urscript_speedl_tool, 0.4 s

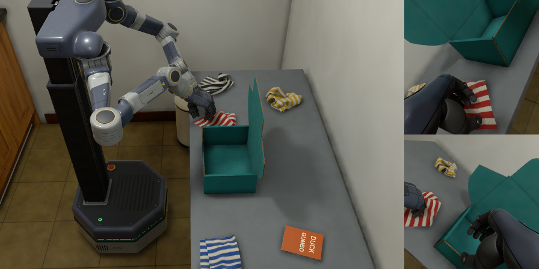R -11 1041 1205, 0 100 0, 98 0 20, 35, tips 15 22 124, 21 71 125, 4 71 125, -13 72 122, -27 74 110. L -7 1195 1374, 3 100 -2, -87 4 50, 26, tips 15 -27 124, 21 -67 125, 4 -67 125, -13 -68 122, -27 -69 109. Base. Camera 2044, 0 69 72, 100 0 0

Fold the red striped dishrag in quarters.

speedl(in_tool([0.000, 0.000, 0.000, 0.00, 0.00, 0.00]), a=5) # right
rq_move(162) # right
set_thumb([0.000, 0.000, 0.000]) # right
set_index([0.000, 0.000, 0.000]) # right
set_middle([0.000, 0.000, 0.000]) # right
set_ring([0.000, 0.000, 0.000]) # right
set_little([0.000, 0.000, 0.000]) # right
speedl(in_tool([0.011, -0.001, -0.001, -0.02, 0.03, 0.45]), a=5) # left
rq_move(156) # left
set_thumb([0.000, 0.011, 0.000]) # left
set_index([0.000, -0.011, 0.000]) # left
set_middle([0.000, -0.011, 0.000]) # left
set_ring([0.000, -0.011, 0.000]) # left
set_little([0.000, -0.011, 0.000]) # left
set_base([0.000, 0.000, 0.000])
